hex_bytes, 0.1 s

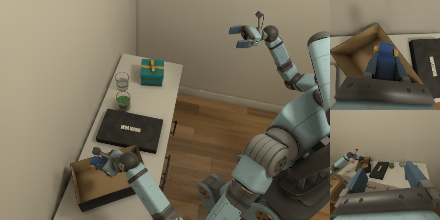R 403 745 1006, -98 7 -18, -18 2 98, 94. L -166 1035 476, -65 71 28, 40 0 92, 36. Camera 2021, 7 80 60, 100 -9 0

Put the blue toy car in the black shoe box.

8008008008008008000007A580185B800800800AF5
